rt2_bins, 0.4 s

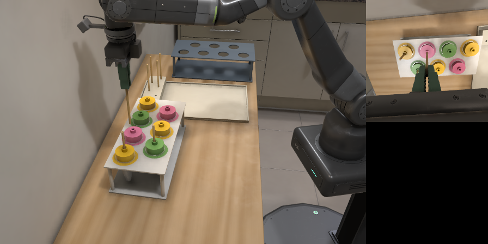R 717 -19 276, 0 0 -100, -29 -96 0, 4. Base. Camera 695 778 737, -12 -79 -60, -99 16 -1

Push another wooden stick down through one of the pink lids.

0 123 129 120 128 128 128 254 128 128 128
